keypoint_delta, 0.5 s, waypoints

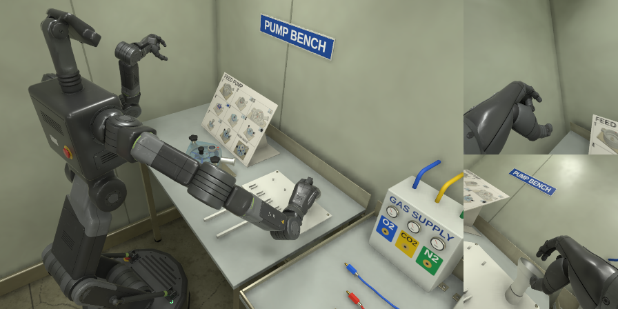R 258 797 861, 42 61 67, 29 -79 54, 43, tips 15 16 124, 24 74 126, 7 74 125, -10 40 66, -21 40 59. L -288 481 1406, 52 64 56, 14 59 -80, 34, tips 15 -13 124, 15 -81 126, 6 -43 74, -10 -41 66, -21 -39 60. Base. Camera 910, 0 59 81, 100 0 0

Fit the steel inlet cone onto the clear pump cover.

R500538499500492507499504496t500499500i500488500m500489500l500500500 L501500500498498504500503497t500500500m500500500r500500499l500500500 B500500500
